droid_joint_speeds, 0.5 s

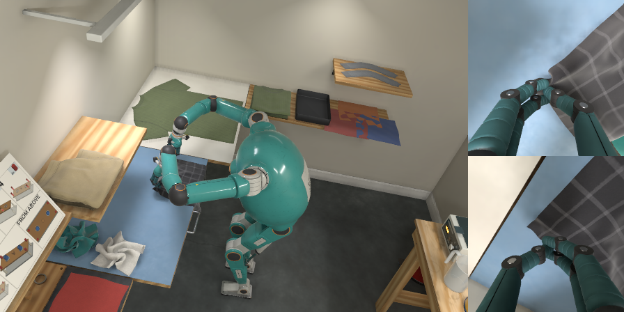R joints 94 54 -61 107 74 -92 -64, 530 -122 859, 20 0 -98, -70 70 -14, 0, tips 0 3 142, 12 2 143, -12 1 145. L joints 103 59 -74 107 -100 82 -63, 530 130 863, 20 0 -98, -70 -70 -15, 0, tips 0 4 144, 12 -4 146, -12 4 143. Torso joints 402. Base. Camera 124 1560 2351, 3 -77 -64, -98 -14 13

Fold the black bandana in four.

[0.00, 0.00, 0.00, 0.00, 0.00, 0.00, 0.00, 1.00, 0.000, -0.027, 0.012, 0.000, 0.025, 0.010, 0.000, 0.023, 0.011, 0.00, 0.00, 0.00, 0.00, 0.00, 0.00, 0.00, 1.00, 0.000, 0.000, 0.000, 0.000, 0.000, 0.000, 0.000, 0.000, 0.000, 0.000, 0.000, 0.000, 0.000]
